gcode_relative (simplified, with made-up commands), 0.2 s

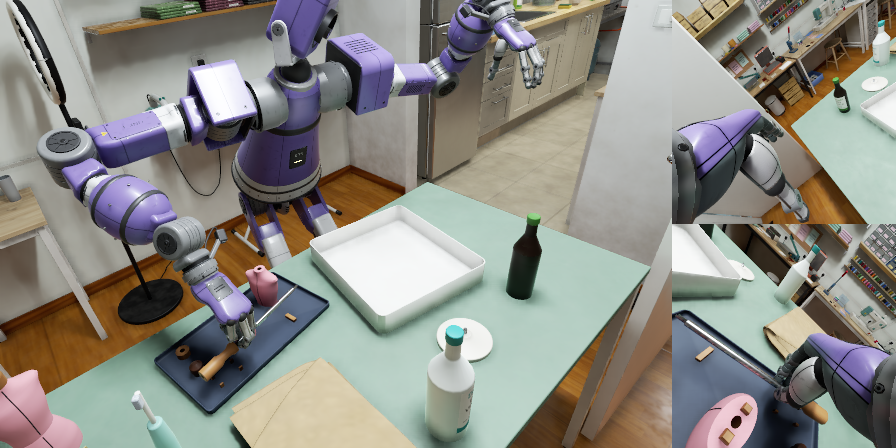R 432 -350 63, 3 -6 -100, 95 32 0, 4, tips 15 37 124, 24 55 126, 7 56 126, -10 42 58. L 334 477 358, 0 0 -100, -100 0 0, 96, tips 15 12 123, 21 -106 124, 4 -106 125, -13 -107 122. Base. Camera 1019 -438 661, -73 40 -55, 53 84 -9

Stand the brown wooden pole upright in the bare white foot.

T1 G91 G1 X0.3 Y0.0 Z3.3 A0.0 B0.0 C0.0 S0.0
